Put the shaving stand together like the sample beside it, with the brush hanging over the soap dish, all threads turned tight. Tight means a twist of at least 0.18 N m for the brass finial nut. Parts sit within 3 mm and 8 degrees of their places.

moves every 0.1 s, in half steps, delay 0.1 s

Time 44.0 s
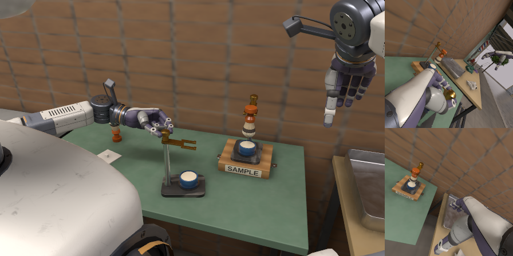C529 R569561380500600500549500587096t515488623i522605624m505606625r488593623l473599605e584536283 L477598426558524422420501440011t516472624i515437626m507455563r490457556l478458551e367588396

Rr502459447l506447460
Rr502486461l505474456
Rr501499488
Rr500500498
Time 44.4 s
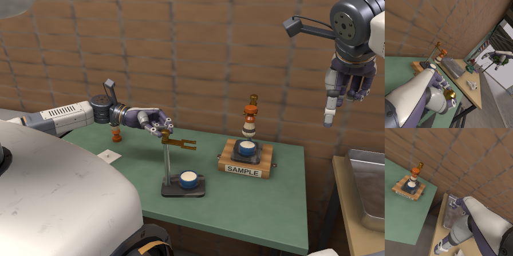C529 R569561380500600500549500587096t515488623i523606624m506606625r490540569l479538567e584536283 L477598426558524422420501440011t516472624i515437626m507455563r490457556l478458551e367588396

R496504502501502502500t500505501i501493501m500494500r500500497l500501495 Lt501483495i503517494
R476522510509512505500t500512501i500485501m500488500 L500502500t500494499i501506499
R452542521517524510500t500513501i500486501m500488500 L498502501t500501500i500499500e501510497
R430562530523536514500t500513500i500489500m500488500 L498500501t500503500i500497500e503514497
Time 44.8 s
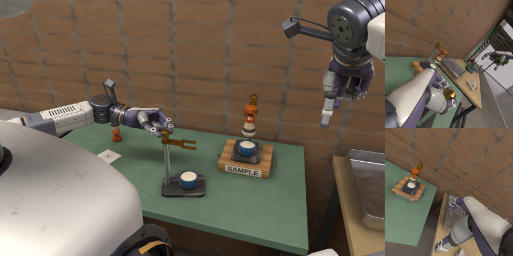C529 R565564382497600505554497584084t515496624i523594626m506598625r490540566l479539560e584537285 L477598426558524422420501440012t516473625i515436626m507455563r490457556l478458551e367588395

R418574536529542516500t500512500i500489500m500488500 L497498503t500505500i500496500e503508497
R411578537529542516500t500513500i500489500m500488500 L490488513t500509499i500490499m500501505r500502504l500501501
R409580536527540517500t500513500i500489500m500488500 L483478521t500505500i500492500m500502507l500502505
R408578534523532514500t500511500i500488500m501488500 L478472525500492504500t499502500i500495500m500501509r500502507l500501504
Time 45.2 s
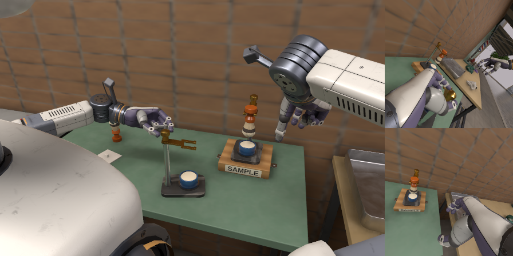C529 R547580390491596527577490563054t515512624i523580626m506583625r490540566l479539560e582543298 L476596427558524422420501440022t516480624i515429625m507456565r490458558l478459552e368589395

R405578533517524510500t500510500i500488500m501488500e467534593 L474474525497484512500m500500506r500500504l500501503
R404576529511516506500t500509500i500487500m500488500e457532595 L475484513491470524500i500501500m500499504r500500504l501500502
R405576526509512505500t500509500i500494500m500488500e446540596 L479492503488458533500r500500502
R415566524509512505500t500509500i500494500m500494500e445542585 L486494493487454536500r500500502l501500502e462460488
